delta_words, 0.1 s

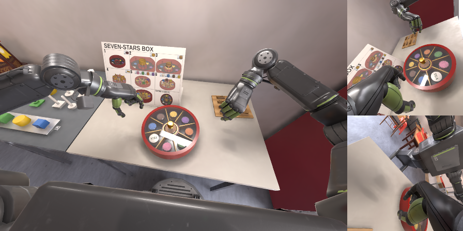R 215 392 300, -34 93 12, -35 0 -94, 17, tips 15 24 124, 15 69 125, 6 43 74, -10 40 66, -21 39 59. L -162 351 288, 1 100 0, -84 1 -55, 39, tips 15 -9 124, 15 -84 126, 6 -43 74, -10 -40 66, -22 -39 60. Base. Camera 504, 0 80 60, 100 0 0

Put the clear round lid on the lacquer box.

done
